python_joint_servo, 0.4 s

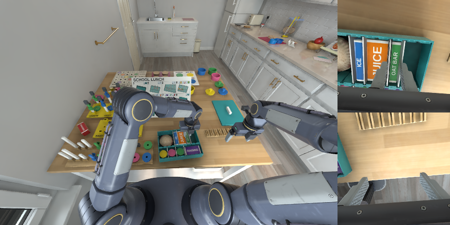R joints 7 0 -15 116 -22 58 -11, 322 -368 161, 0 0 -100, 0 -100 0, 97. L joints -41 57 3 84 -21 55 64, 412 -131 69, 0 0 -100, 10 -99 0, 24. Torso joints 541. Base. Head -2 49. Camera 51 -4 693, 66 -2 -75, -3 -100 0
right.servo_j([0.115, -0.001, -0.260, 2.029, -0.387, 1.016, -0.189])
right.gripper.move(0.097)
left.servo_j([-0.723, 0.994, 0.053, 1.459, -0.362, 0.965, 1.108])
left.gripper.move(0.024)
torso.move(0.541)
base.move(0.000, 0.000, 0.000)
head.move(-0.028, 0.850)

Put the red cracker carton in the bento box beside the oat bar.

left.servo_j([-0.641, 0.833, -0.001, 1.626, -0.358, 0.923, 1.109])
left.gripper.move(0.079)
